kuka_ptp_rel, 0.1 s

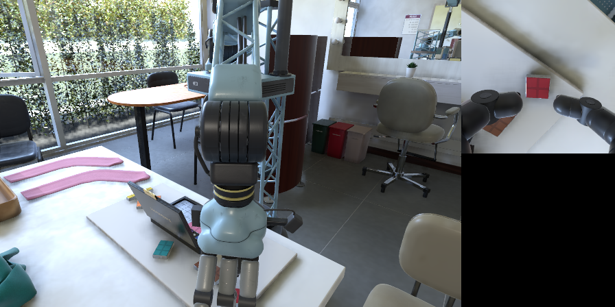R joints -53 69 -7 55 8 57 6, 635 670 44, -1 -1 -100, 78 63 -2, 32, tips 0 -29 158, 30 121 160, 0 27 160, -30 125 157. Torso joints 563. Base. Camera 887 933 438, -63 -68 -38, -74 68 1

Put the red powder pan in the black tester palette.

PTP_REL {A1 0.03, A2 0.59, A3 0.05, A4 -0.37, A5 0.01, A6 -0.21, A7 0.03}
GRIP(32.0)
